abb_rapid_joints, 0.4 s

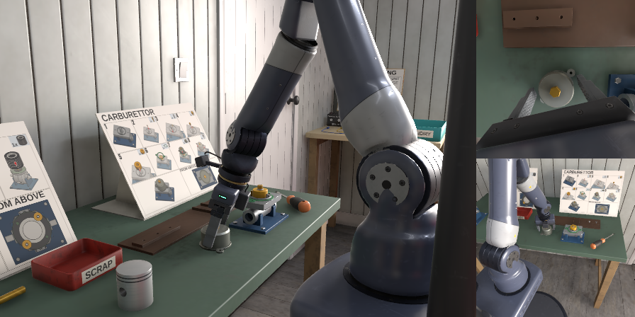R joints 2 32 115 28 19 -55, 447 18 28, 28 14 -95, 46 -89 0, 84. Torso joints 480. Base. Camera -160 664 382, 63 -75 -21, -77 -64 0
MoveAbsJ [2.3,32.2,115.1,27.6,18.9,-54.8], vmax, fine, tool0;
g_MoveTo 84.0;
Set_torso [480.0];
Set_base [0.0,0.0,0.0];

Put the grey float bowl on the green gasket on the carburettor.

MoveAbsJ [2.4,32.4,115.1,28.1,18.6,-55.4], vmax, fine, tool0;
Set_base [0.0,-0.1,0.0];
